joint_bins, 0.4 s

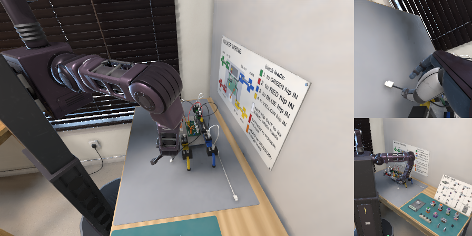R joints 4 98 -81 113 -119 -25 150, 217 -357 78, 25 -6 -97, 55 83 9, 13, tips 13 22 104, 13 57 105, 6 37 62, -8 34 55, -18 32 50. Torso joints 714. Base. Camera -155 -695 646, 64 49 -60, 56 -83 -8

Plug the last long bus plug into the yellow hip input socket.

125 114 132 115 117 132 136 40 128 128 128 128 128 128 128 128 128 128 128 128 128 128 128 128 128 128 128
